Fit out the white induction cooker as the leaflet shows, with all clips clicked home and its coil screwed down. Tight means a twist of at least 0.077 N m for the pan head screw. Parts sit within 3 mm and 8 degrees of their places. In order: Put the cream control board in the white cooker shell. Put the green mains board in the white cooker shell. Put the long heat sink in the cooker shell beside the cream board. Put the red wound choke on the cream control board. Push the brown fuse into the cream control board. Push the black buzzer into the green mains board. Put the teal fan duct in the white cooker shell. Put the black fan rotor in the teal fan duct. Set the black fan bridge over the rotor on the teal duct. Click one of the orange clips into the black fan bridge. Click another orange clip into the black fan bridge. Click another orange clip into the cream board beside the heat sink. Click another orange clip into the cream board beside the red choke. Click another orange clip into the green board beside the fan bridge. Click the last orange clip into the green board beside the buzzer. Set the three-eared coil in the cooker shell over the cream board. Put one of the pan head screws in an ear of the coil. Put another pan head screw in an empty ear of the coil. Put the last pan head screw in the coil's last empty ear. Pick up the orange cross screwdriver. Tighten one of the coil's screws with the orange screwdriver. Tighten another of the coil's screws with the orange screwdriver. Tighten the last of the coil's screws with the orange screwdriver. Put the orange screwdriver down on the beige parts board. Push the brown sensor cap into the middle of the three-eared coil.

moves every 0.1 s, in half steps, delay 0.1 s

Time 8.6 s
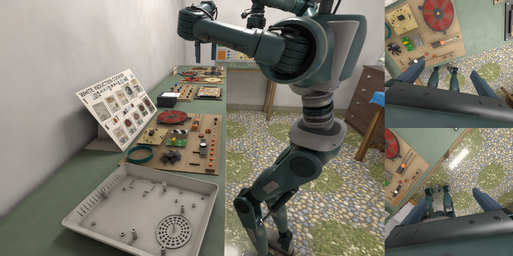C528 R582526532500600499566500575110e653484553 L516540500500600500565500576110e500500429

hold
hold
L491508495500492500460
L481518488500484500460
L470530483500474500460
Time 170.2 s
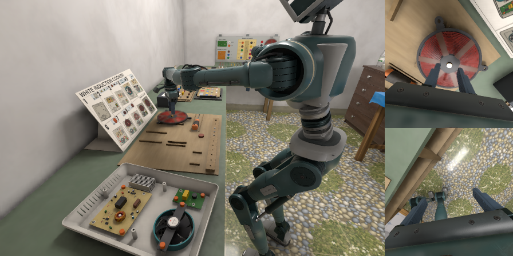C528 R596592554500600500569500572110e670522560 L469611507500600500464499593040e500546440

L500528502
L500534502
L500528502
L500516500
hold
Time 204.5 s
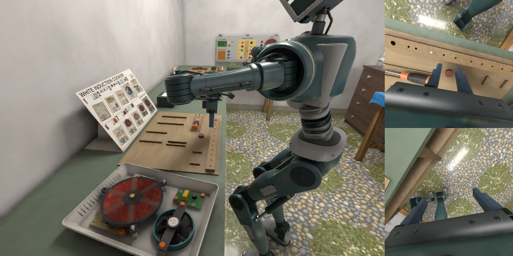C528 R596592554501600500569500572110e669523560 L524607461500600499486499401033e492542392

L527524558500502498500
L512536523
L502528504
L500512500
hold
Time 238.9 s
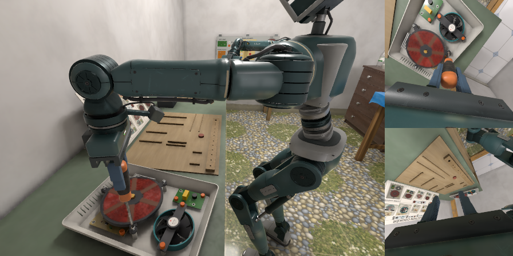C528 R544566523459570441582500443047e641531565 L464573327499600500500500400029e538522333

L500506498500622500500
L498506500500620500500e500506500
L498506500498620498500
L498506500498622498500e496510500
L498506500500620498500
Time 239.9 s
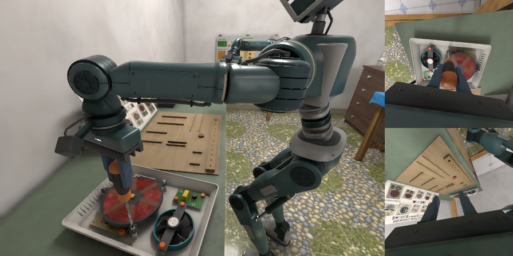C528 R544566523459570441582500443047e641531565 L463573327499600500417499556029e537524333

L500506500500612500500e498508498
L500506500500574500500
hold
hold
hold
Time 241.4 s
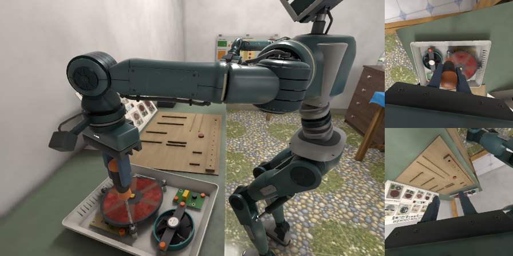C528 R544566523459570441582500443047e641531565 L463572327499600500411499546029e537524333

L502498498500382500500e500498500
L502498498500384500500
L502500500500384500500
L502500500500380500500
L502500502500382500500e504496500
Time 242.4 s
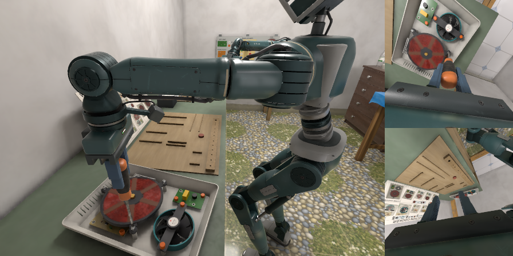C528 R544566523459570441582500443047e641531565 L464572327499600500510500401029e538521333

L500500502500382500500
L500500502502382500500
L500500502500382498500e502496502
L500498502500382498500
L498500502500382500500
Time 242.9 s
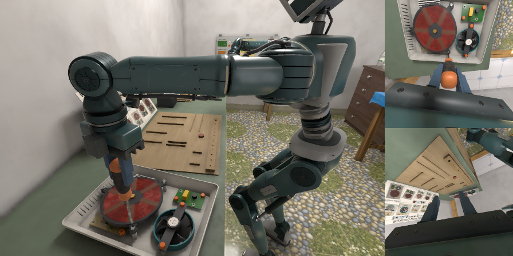C528 R544566523459570441582500443047e640531565 L464572327500600500592500462029e538520333

L500500500500388500500e498496500
L500498500500430500500
L500500500500474500500
L500510500
L500516500
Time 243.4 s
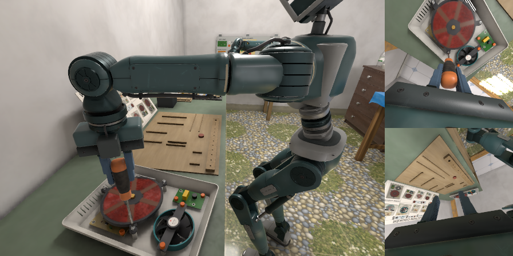C528 R544566523459570441582500443047e641531565 L463572328499600500597501524029e538519334

L500512500
hold
hold
L500508500500548498500
L500508500500596498500
L500508498500618500500e500510498
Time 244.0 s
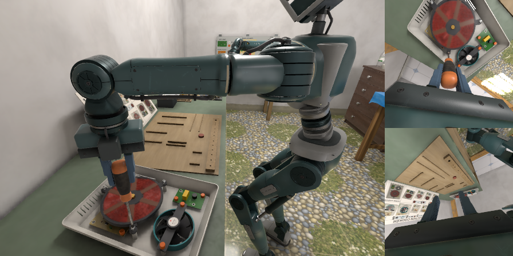C528 R544566523459570441582500443047e641531565 L464573328499600500599501513029e538519334

L502508498500620500500e500516496
L500508498500620500500
L500508498500620500500
L500508498500620498500
L500508498500620500500e500506500
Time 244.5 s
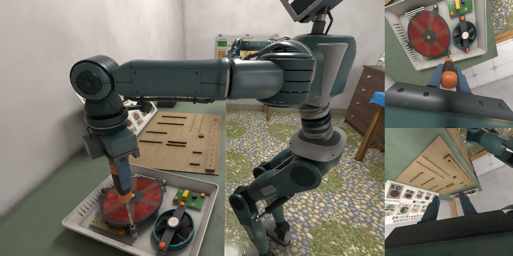C528 R544566523459570441582500443047e641531565 L464573327499600500559501419029e538521333

L498508498500622500500e500510500
L498508498500620498500e496512500
L498508500500620498500e496508500
L498506500500620500500e500504500
L498506500500620500500
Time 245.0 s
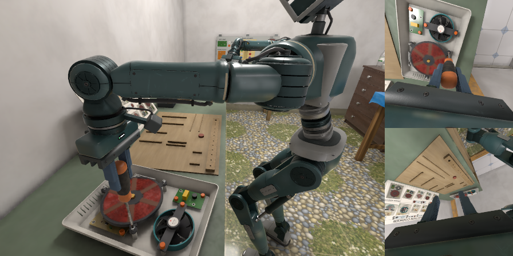C528 R544566523459570441582500443047e641531565 L463573327499600500457500410029e538523333

L498506500500620498500
L498506500500622500500e500506500
L498506500500622500500
L498506500500620500500
L498506500500620498500e496508500
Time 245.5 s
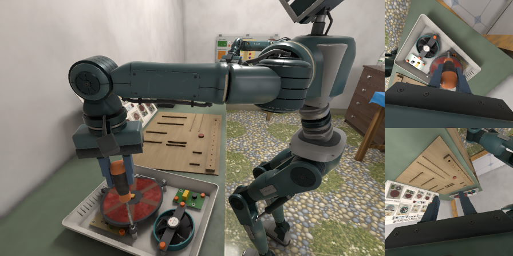C528 R544566523459570441582500443047e641531565 L463573327499600500400499494029e538524333

L498506500500622500500
L498506502500620500500
L500506502498620500500e502504500
L500506502498612500500
L500506500500572500500
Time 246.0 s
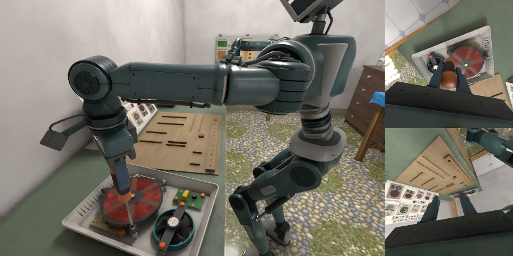C528 R544566523459570441582500443047e641531565 L463573327499600500448500585029e537524333

hold
hold
hold
L498496500
L500490500500502500500
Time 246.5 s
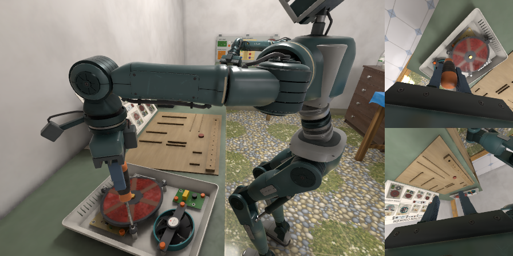C528 R544566523459570441582500443047e641531565 L463573327499600500477500597029e537525333

L500490498
L500494498500494500500
L500498500500452500500e496506498
L500500500500408500500
L500500498500388500500
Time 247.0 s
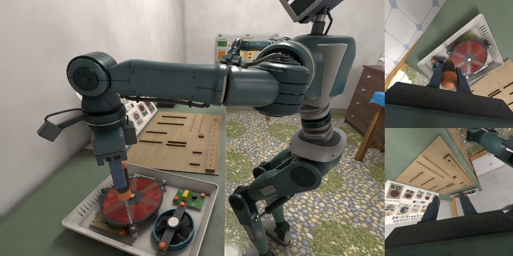C528 R544566523459570441582500443047e640531565 L463572327499600500455499589029e537525333

L502500498500384498500
L500500498500382500500e500496502
L500500500500384500500
L502498498500382500500e504500500
L502498498500382500500
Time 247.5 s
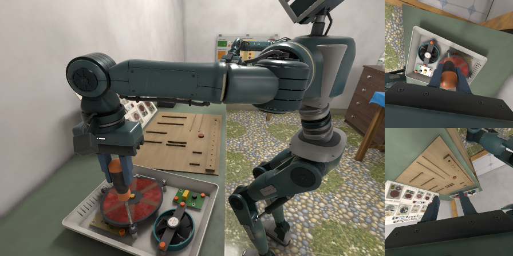C528 R544566523459570441582500443047e641532565 L463572327500600500400500505029e537524333

L502502500500380500500
L502500500500380500500e504496500
L502498502500382500500
L502500502500382500500e504498500
L502500502500382500500
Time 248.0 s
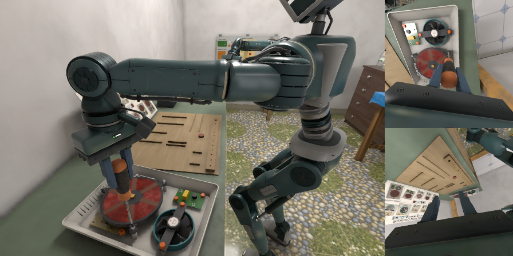C528 R544566523459570441582500443047e641531565 L463572327500600500448500415029e537523333

L502500500500382500500
L502500502500380500500e500500498
L500500502500380500500
L498500502500382500500
L500500502500382500500
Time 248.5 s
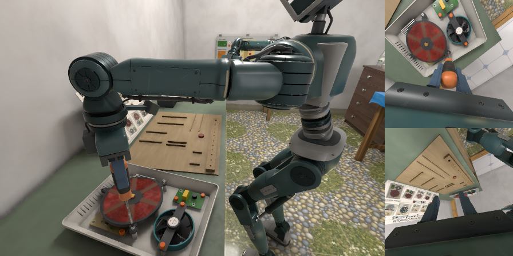C528 R544566522459570441582500443047e641531565 L464572327500600500551500414029e538522333

L500498502500384500500e502494502
L500498502500382500500
L500500502500382498500
L498500502500390500500e496498500
L498500500500430500500
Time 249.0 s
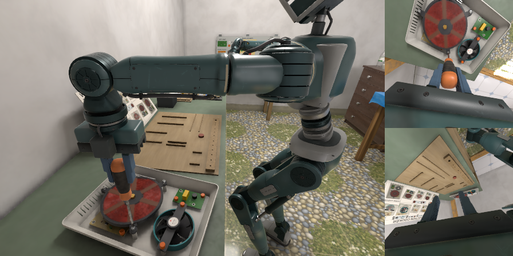C528 R544566523459570441582500443047e641531565 L464572328500600500600500503029e538519334

L500502500
L502510500
L500516500500500500500
L500512500
hold
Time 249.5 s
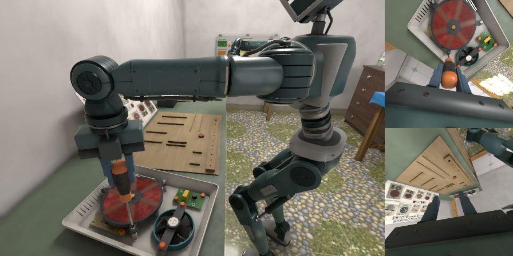C528 R544566523459570441582500443047e641531565 L464573328499600500597501524029e538520333

hold
hold
L500508498500548500500
L500508498500596500500
L500508498500616498500e500508500
L500508498500620498500e498510500
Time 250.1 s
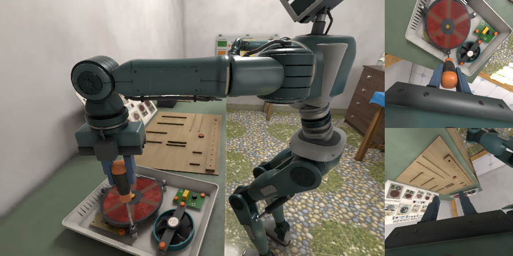C528 R544566523459570441582500443047e641531565 L464573328499600500600501492029e538520333

L500508498500620500500e500510498
L500508498500620500500e500510498
L500508498500622500500e498508498
L500508498500622498500e498508500
L498508498500620498500e498504502
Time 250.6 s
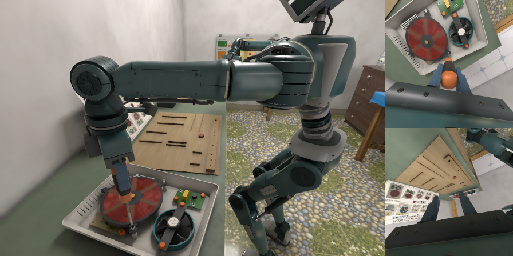C528 R544566523459570441582500443047e641531565 L464573327499600500540501409029e538522333

L498506498500620498500e496510500
L498506498500620500500
L500506498500620500500
L500506500500620500500
L498506500500622498500e496506502
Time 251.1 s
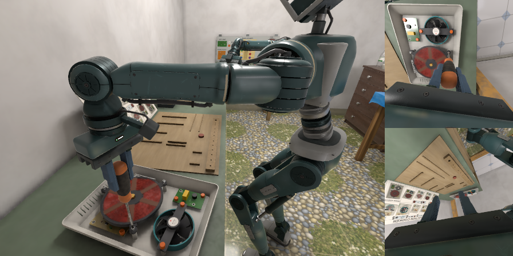C528 R544566523459570441582500443047e641531565 L463573327499600500439500421029e538523333

L498506500500622498500
L498506500500620498500
L498506500500620500500e498504500
L498506500500620500500
L498506502498620500500e500510498
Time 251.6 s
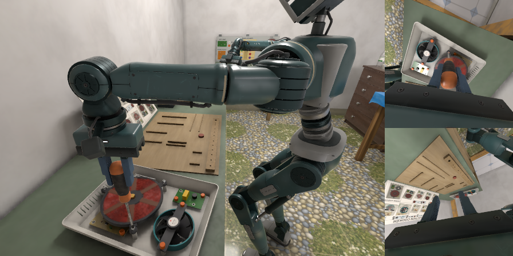C528 R544566523459570441582500443047e641531565 L463574327499600500401499517029e537524333

L500506502498618500500
L500506500500620500500
L500506500500612500500
L498504500500572498500
L498504500500530498500
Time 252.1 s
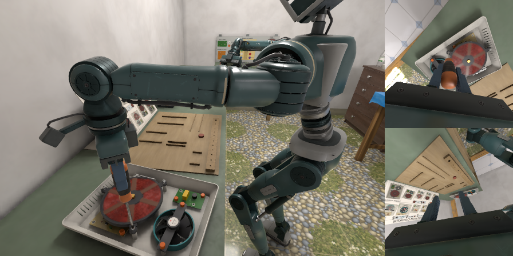C528 R544566523459570441582500443047e641531565 L463574327499600500466499594029e537525333

hold
hold
L500496500
L500490500
L500490500
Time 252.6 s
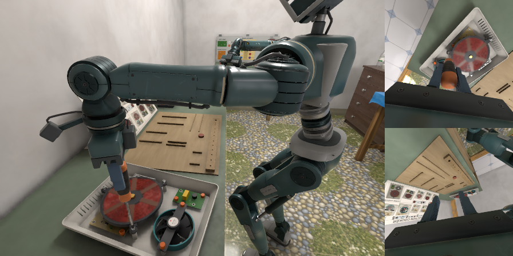C528 R544566522459570441582500443047e641531565 L463573327500600500478500598029e537525333

L502494500500492500500e502504500
L500498498500452500500e502504500
L500500498500410500500
L500500498500388500500e500498500
R500502500 L502500498500384500500
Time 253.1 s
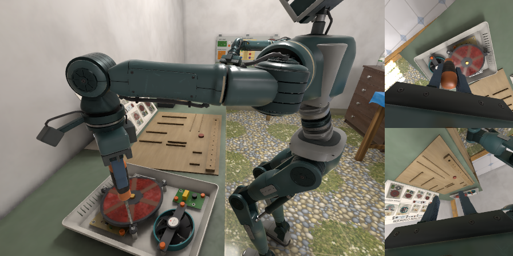C528 R544566523459570441582500443047e641531565 L463572327499600500439500579029e537525333

L502498498500382500500
L502500498500380500500e502496500
L500500500500382500500
L500500500500384500500e502500500
L502498500500382500500
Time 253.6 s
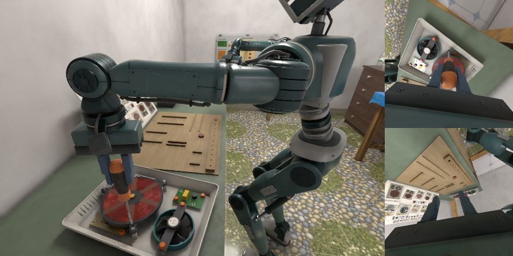C528 R544566523459570441582500443047e640531565 L463572327499600500401499484029e537524333

L502500500500380500500
L502500500500380500500e500500498
L502500502500382498500
L502500502500382500500
L502500500500382500500
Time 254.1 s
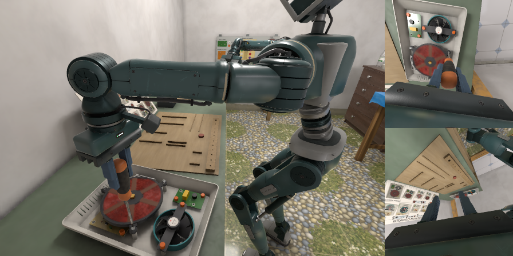C528 R544566522459570441582500443047e640531565 L464572327500600500467500406029e538523333

L502498502500382500500e500498500
L500500502500382500500
L498500502500382500500
L500500502500382500500e500496500
L500500502500382500500
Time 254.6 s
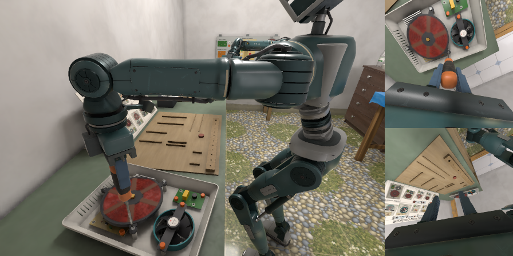C528 R544566523459570441582500443047e640531565 L464572327499600500568501426029e538521333

L500500502500382500500
L500498502502380498500
L500498500502390498500e498498502
L498500500500430500500
L498502500
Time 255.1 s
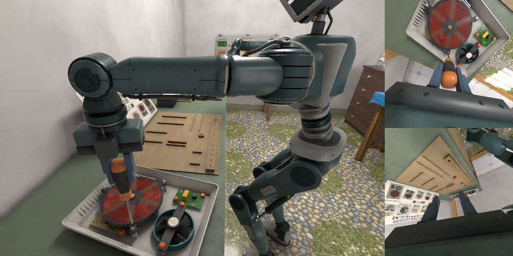C528 R544566523459570441582500443047e640531565 L464572328499600501598500519029e538520334

L500508500500496500500
L502516500
L500514500
hold
L500508500500500498500
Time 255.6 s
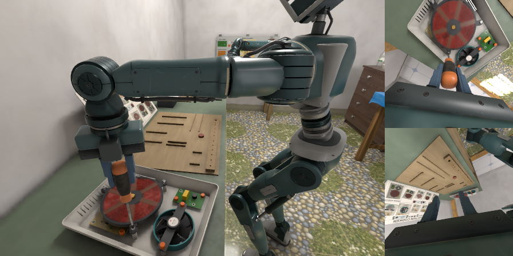C528 R544566523459570441582500443047e640531565 L464573328499600501597501524029e538520333

hold
L500508500
L500508500500508498500
L500508500500546498500
L500508500500586500500
L502508498500606500500e500508498
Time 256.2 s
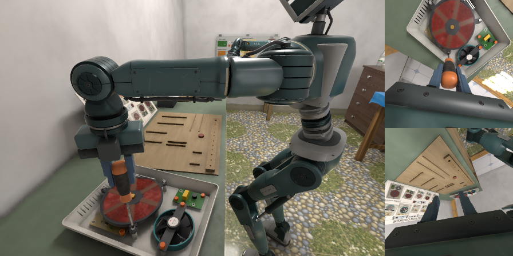C528 R544566523459570441582500443047e640531565 L463573328499600500599501511029e538520333

L502508498500612500500e502510498
L500508498500614500500e500510498
L500508498500612500500e498510498
L500508498500610498500e498508500
L500506498500612500500e500504500
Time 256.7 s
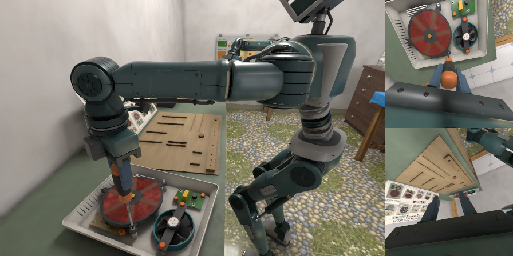C528 R544566523459570441582500443047e640531565 L464574327499600501565501424029e538522333

L500506498500612500500
L498506498500614500500
L498506500498612498500e498508500
L498506500498612500500
L498506498500612500500
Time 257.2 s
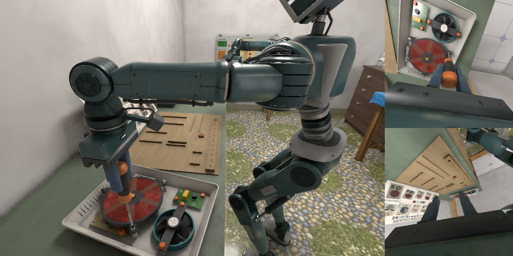C528 R544566523459570441582500443047e640531565 L464574327499600500470500404029e538523333

L498506498500612500500e498506500
L498506500500614498500
L498506500500614498500
L498506500500614500500e500506500
L498506500500604500500
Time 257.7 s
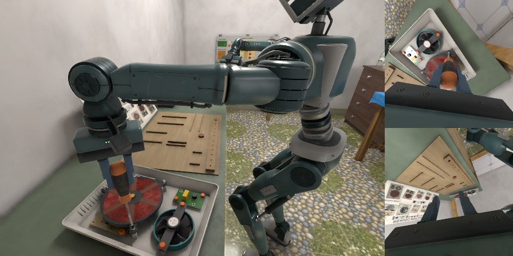C528 R544566523459570441582500443047e640531565 L463574327499600500403499474029e537524333

L498506500500566500500
L500506500500528498500
hold
hold
L500506500500526500500
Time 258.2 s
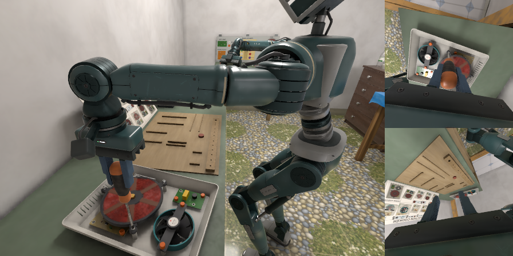C528 R544566523459570441582500443047e640531565 L463574327499600500403499523029e537524333

L500506500500550500500
L498506500500560500500e496510498
L498506500500560498500
L498506500500560498500
L500506500500558500500
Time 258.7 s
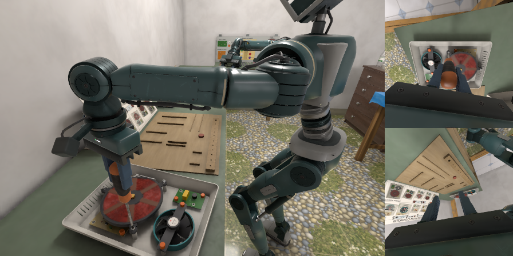C528 R544566523459570441582500443047e640531565 L463574327499600500418499558029e537525333

L500506500500538500500
L500504500500518500500
hold
hold
L500504500500492500500
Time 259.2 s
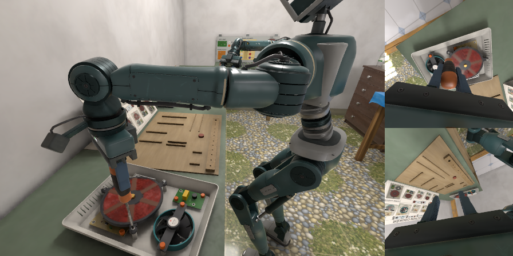C528 R544566523459570441582500443047e640531565 L463574327499600500436499577029e537525333

L500506500500484500500
L500506500500486500500
hold
hold
L500488498
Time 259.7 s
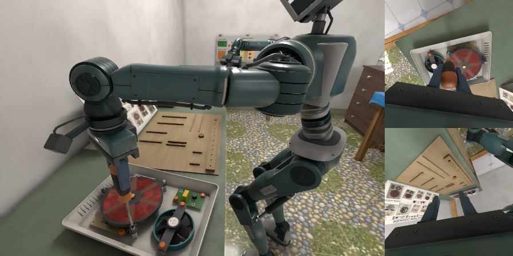C528 R544566523459570441582500443047e640531565 L463574327499600500429499571029e537525333

L498472500
L491466509500494498500
L480476524500486498500
L462488542500478500500
L447496555498470500500
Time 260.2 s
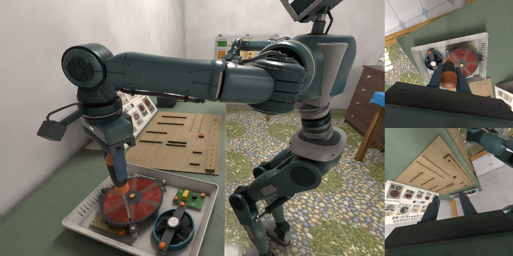C528 R544566523459570441582500443047e640531565 L461568329500600500426500567029e534524334

L438500566498464500500e437522536
L438502568500462500500
L436500568500462502500
L438500568500462502500
L440500566500464500500
